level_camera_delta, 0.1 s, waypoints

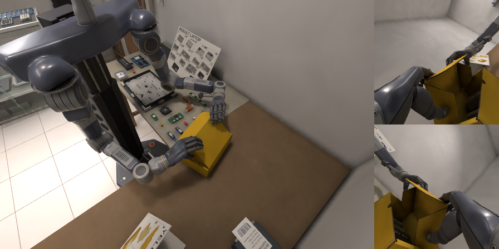R 23 663 397, 81 51 29, 37 -83 42, 66, tips 15 5 124, 21 88 125, 4 85 125, -13 81 122, -27 83 110. L 123 663 540, 0 51 -86, 27 83 49, 68, tips 15 -5 124, 21 -88 125, 4 -88 125, -13 -89 121, -27 -90 109. Base. Camera 805, -1 78 62, 100 2 0

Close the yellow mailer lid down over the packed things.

R495500492500500500497t501503500i500499500m500500500r500500500l500500500 L511499517500500500497t500498500i500502500m500499500r500501500l500499500 B500500499
